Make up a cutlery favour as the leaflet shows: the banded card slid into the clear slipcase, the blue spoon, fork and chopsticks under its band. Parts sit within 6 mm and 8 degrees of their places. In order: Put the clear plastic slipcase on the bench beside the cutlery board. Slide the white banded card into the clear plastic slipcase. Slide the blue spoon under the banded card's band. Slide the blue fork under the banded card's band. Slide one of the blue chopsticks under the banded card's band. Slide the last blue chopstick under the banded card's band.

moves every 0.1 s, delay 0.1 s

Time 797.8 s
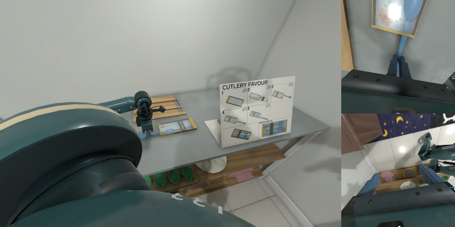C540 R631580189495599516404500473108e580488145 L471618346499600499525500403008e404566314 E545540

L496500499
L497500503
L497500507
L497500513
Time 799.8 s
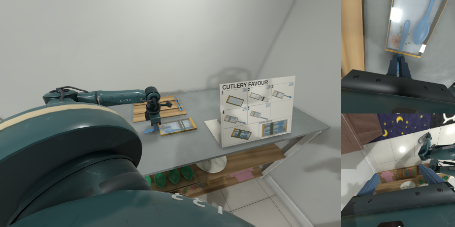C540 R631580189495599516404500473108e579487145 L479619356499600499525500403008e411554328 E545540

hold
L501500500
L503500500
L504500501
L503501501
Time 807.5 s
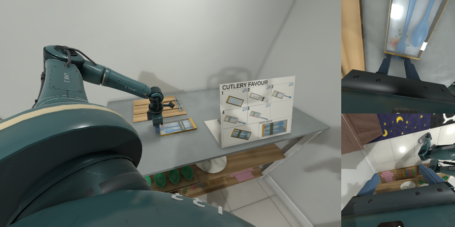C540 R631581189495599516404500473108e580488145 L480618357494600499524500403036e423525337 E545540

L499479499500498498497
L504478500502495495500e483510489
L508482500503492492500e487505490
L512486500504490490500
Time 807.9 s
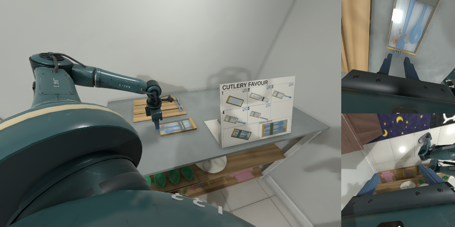C540 R631580189495599516404500473108e580488145 L481610357500600501530500405033e416529333 E545540

L515489500504489488500
L515491500505487487500
L515491500506487487500
L514491501507487488500
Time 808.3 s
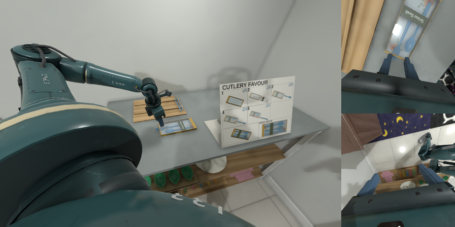C540 R631581189495599516404500473108e580488145 L487606356517598509546500411033e413523329 E545540

L514492502507488489500
L514493502507488489500
L514493501508487489500
L514493501509487489500
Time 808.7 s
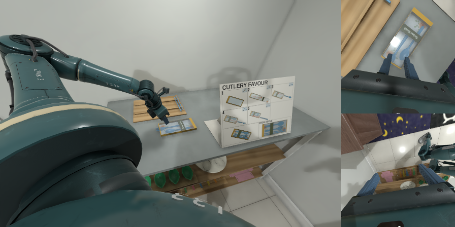C540 R631581189495599516404500473108e580488145 L493602357530593523562500421033e412518327 E545540

L514494501509488489500
L513495502509488490500
L511495502509489492500
L508496502507491494500
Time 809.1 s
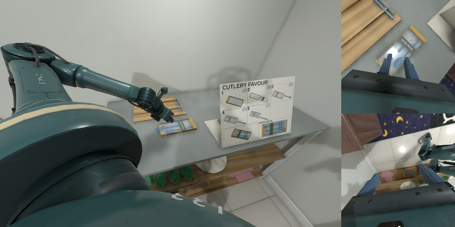C540 R631581189495599516404500473108e580488145 L499600358537583542575500434033e411522327 E545540

L505497501504494496500
L503499501502497498500
hold
L500500500
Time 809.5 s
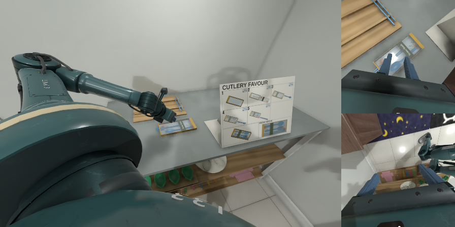C540 R631581189495599516404500473108e580488145 L501599358538579549579500439033e410528328 E545540

hold
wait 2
L501500505500498500500
L503500511500495500500
L505501519499490500500
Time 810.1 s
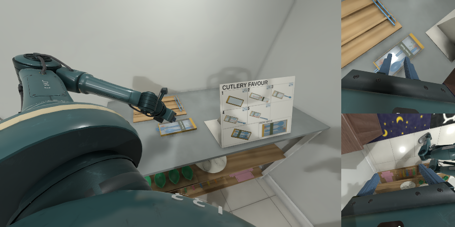C540 R631581189495599516404500473108e580488145 L501599359537579549580500440033e411529328 E545540

L507501526499486501500
L508502531498483501500
L509504533498482501500
L509505533499481501500
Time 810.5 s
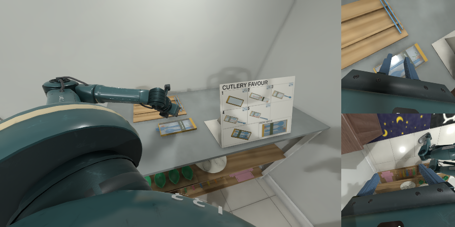C540 R631580189495599516404500473108e580488145 L504599369527580554590499456033e415550332 E545540

L509506532499481501500
L509506533499481500500
L509508533499482500500
L509509533499482500500
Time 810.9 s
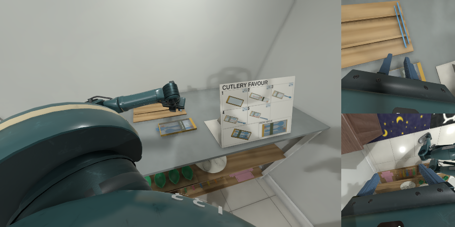C540 R631581189495599516404500473108e580488145 L508602383510582557598500482033e430569335 E545540

L510509532498481500500
L509510530498482500500e536503510
L508510527499484500500e529493511
L506507522500488500500e520492508
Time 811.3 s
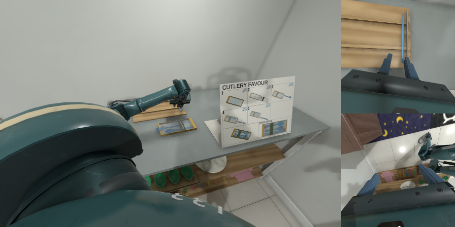C540 R631581188495599516404500473108e580487145 L512606396495584554600500509033e446575339 E545540

L503505514500492500500e514494505
L501503507
hold
hold
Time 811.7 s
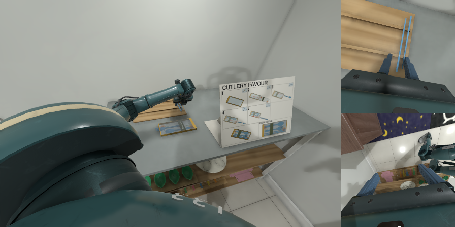C540 R631581189495599516404500473108e580488145 L514609403488584553598501522033e453572342 E545540

hold
hold
L500502500500500500497
L500504501500499499496
L501507501501499499497
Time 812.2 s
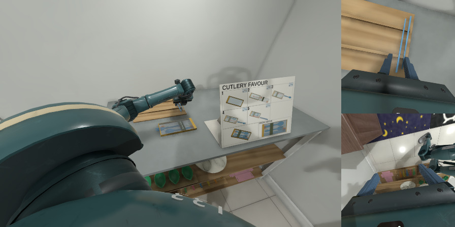C540 R631581189495599516404500473108e580488145 L514609403488584553598500522030e453573342 E545540

L501508501501499500500
L501508501500499500497
L500505501
L500503500500500500497
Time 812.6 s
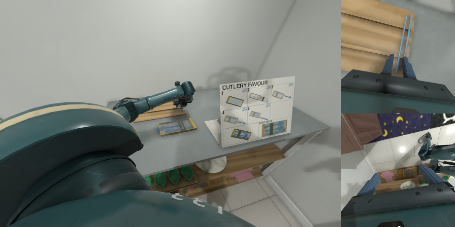C540 R631581189495599516404500473108e580488145 L514612403488584553597500523024e454574341 E545540

hold
L500500500500500500497
hold
L500499500500500500497
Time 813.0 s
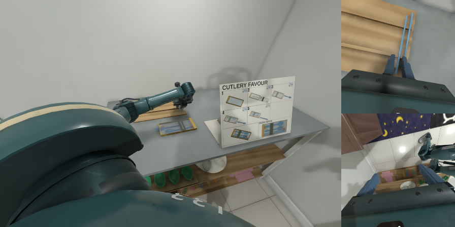C540 R631581189495599516404500473108e580488145 L514613403488584553597500523018e454574341 E545540

hold
L500500500500500500497
hold
hold
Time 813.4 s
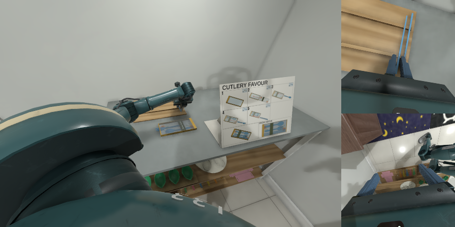C540 R631581189495599516404500473108e580488145 L514613403488584553597500523012e454574341 E545540

L500502500
L500503500
L500504500
L500504500
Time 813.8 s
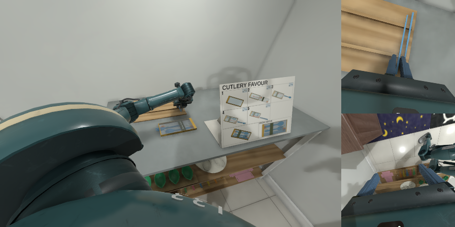C540 R631581189495599516404500473108e580488145 L514614403488584553597500523012e454574341 E545540

L500504500
L500504500
L500500500
hold
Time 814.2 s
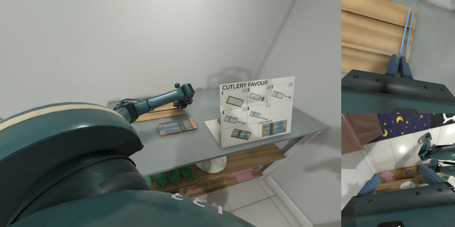C540 R631581189495599516404500473108e580488145 L514615404488584554597499523012e454575341 E545540

hold
hold
hold
hold
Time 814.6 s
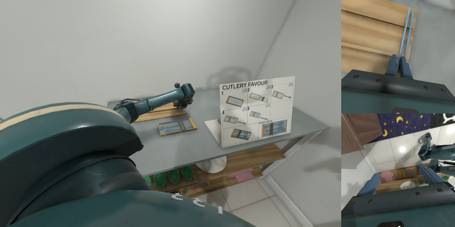C540 R631581189495599516404500473108e580488145 L514615403488584553597500523012e454575341 E545540

hold
L500499500
L500498500
L500498501
L500498501
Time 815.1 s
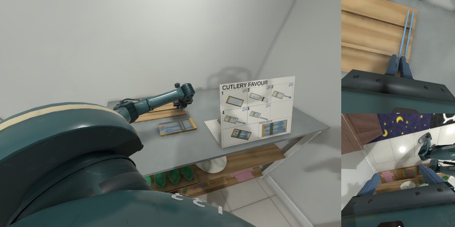C540 R631581189495599516404500473108e580488145 L514614403488584553597500523012e454574341 E545540

L501499500
hold
L501501500
L500502500
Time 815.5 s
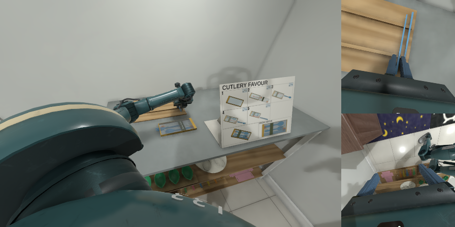C540 R631581189495599516404500473108e580488145 L514614403488584553597500523012e454574341 E545540

L500503500
L500503500
L500503500
L500503500
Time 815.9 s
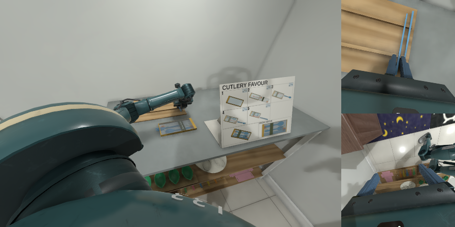C540 R631581189495599516404500473108e580488145 L515615403488584553597500523012e454575341 E545540

L500503500
hold
hold
hold
L500500500500500500488
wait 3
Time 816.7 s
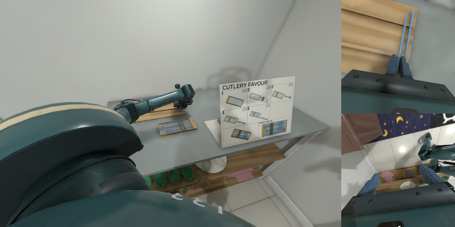C540 R631581189495599516404500473108e580488145 L515616403488584553597500523012e454575341 E545540

hold
hold
hold
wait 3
L500495500
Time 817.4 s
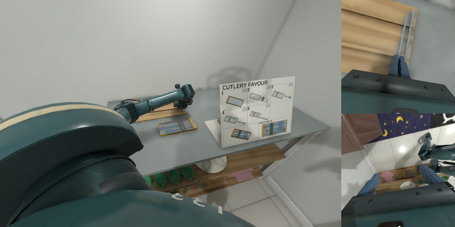C540 R631581189495599516404500473108e580488145 L515616403488584553597500523005e454575341 E545540

L500489500
L498482499500502500500
L497480497500506500500
L494482495501510500500
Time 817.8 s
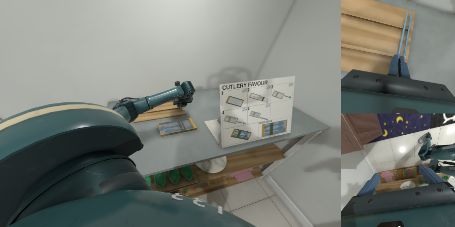C540 R631581189495599516404500473108e580488145 L514610403489584554598500521005e454573341 E545540

L492487493501514500500
L491491491501517500500
L490493489501518500500
L489494488501518500500
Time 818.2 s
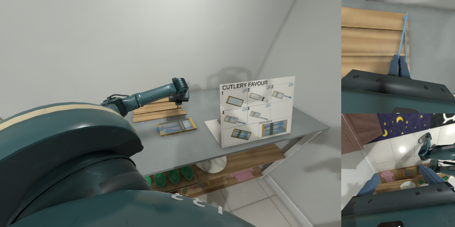C540 R631581189495599516404500473108e580488145 L511605400501583556600499499005e443570341 E545540

L488495488501518500500
L487495487502519500500
L487494486502519500500
L486494485501519500500
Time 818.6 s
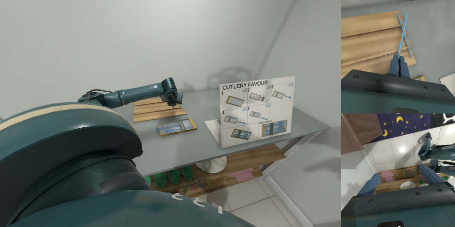C540 R631581189495599516404500473108e580488145 L505603394516581556596500472004e428562337 E545540

L485495485501518499500
L484496484501518499500
L483495482501519499500
L482495481501518499500
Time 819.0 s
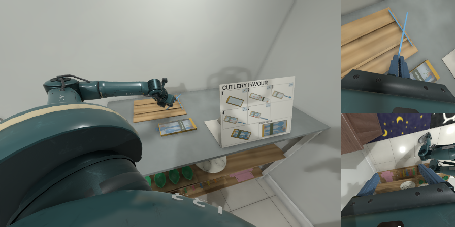C540 R631581189495599516404500473108e580488145 L499601388532580551585500447004e414545332 E545540

L481496480501518499500
L479497478500519500500
L478497477500519499500
L478497478501517499500
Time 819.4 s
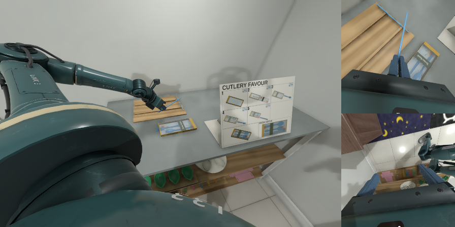C540 R631581189495599516404500473108e580488145 L490599378545579541567500426004e408522324 E545540

L478497480501514499500e494476479
L478497480501513499500e482497475
L476498478501514499500
L474499475500516499500
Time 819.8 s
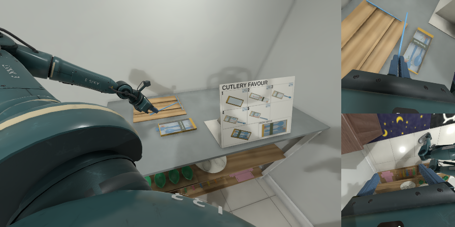C540 R631581189495599516404500473108e580488145 L480598370554578532551500414004e405511314 E545540

L473500472500516499500
L471500470500516499500
L475501474500513500500
L482501482500509500500
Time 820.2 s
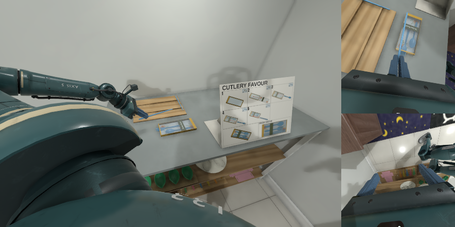C540 R631581189495599516404500473108e580488145 L468597358561577520531500405004e394518298 E545540

L491501491500505500500
L496500497
hold
L500500500
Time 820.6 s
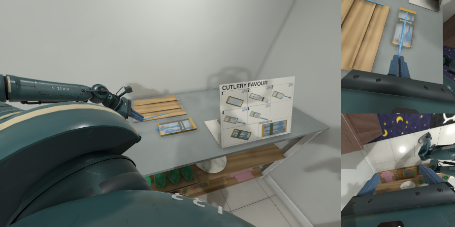C540 R631581189495599516404500473108e580488145 L465597354562576516525500403004e391520292 E545540

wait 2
L492506498500500501500
L483513495499500503500
L471521491499500504500
L463526489498500506500
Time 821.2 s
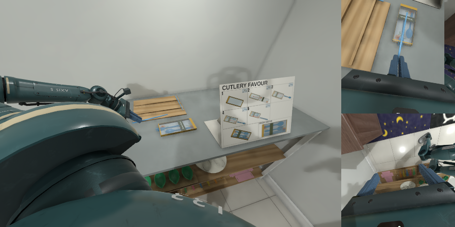C540 R631581189495599516404500473108e580488145 L461600353561578516525500403004e391520291 E545540

L462528488498500506500
L464529489498500506500
L475526492499500504500
L487522496
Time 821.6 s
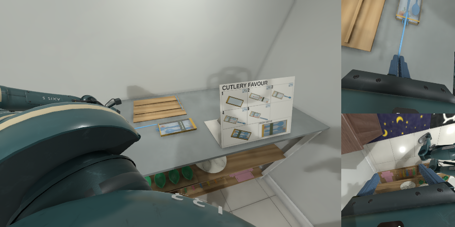C540 R631581189495599516404500473108e580488145 L446612349555583514525499403004e389521287 E545540

L498514499500500501500
L506507501
L511502503
L514500504
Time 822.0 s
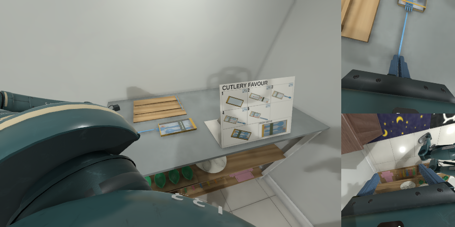C540 R631581189495599516404500473108e580488145 L444618348553584513525499403004e389523289 E545540

L514500504
L514500504
L515499504
L515500504
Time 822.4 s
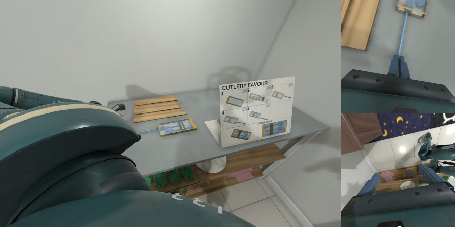C540 R631581189495599516404500473108e580488145 L450618349553584513525500403004e391523294 E545540

L514500504
L512500503
L508499502
L504500501
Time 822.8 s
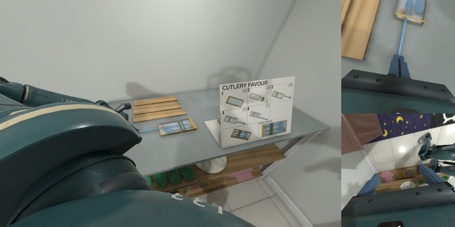C540 R631581189495599516404500473108e580488145 L455618351553584513525500403004e393522299 E545540

L502500501
hold
L497500500
L494500499
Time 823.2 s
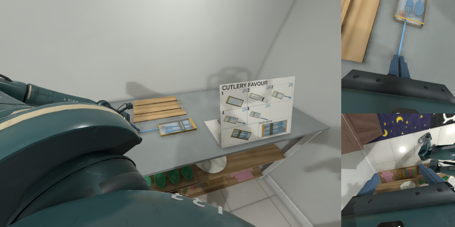C540 R631581189495599516404500473108e580488145 L457618351553584513525500403004e393522300 E545540

L493500498
L494500498
L495500503
L496500508
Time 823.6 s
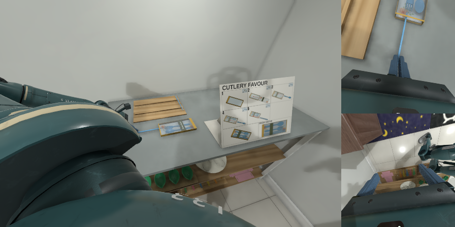C540 R631581189495599516404500473108e580488145 L454618351553584513525500403004e392522298 E545540

L497501510
L498501510
L502500507
L508500504
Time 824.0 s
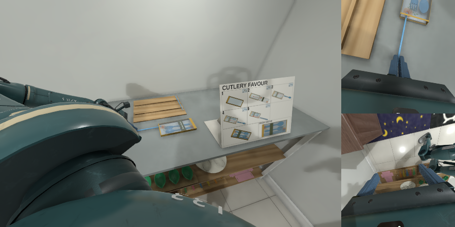C540 R631581189495599516404500473108e580488145 L453619354553584513525499403004e392524299 E545540

L514501503
L520501505
L523500506500500501500
L523500505
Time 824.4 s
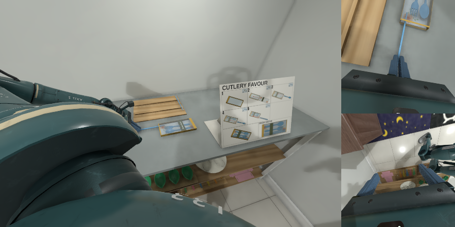C540 R631581189495599516404500473108e580488145 L458619356553584513525500403004e394524304 E545540

L522500504500500501500
L521500504499500502500
L519500504
L516500504500500502500
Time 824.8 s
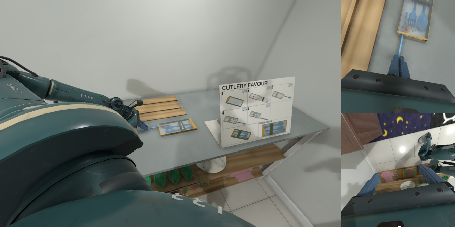C540 R631581189495599516404500473108e580488145 L468619358551585513525499403005e398523311 E545540

L513499503
L510500502
L507500502
L504500502
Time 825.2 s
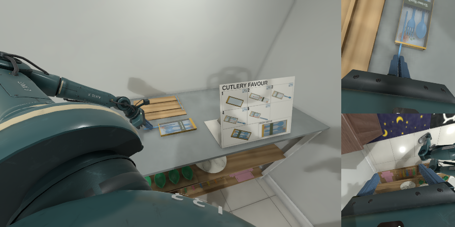C540 R631581189495599516404500473108e580488145 L474619359550586513525500403004e401524315 E545540

hold
hold
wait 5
L501499500
hold
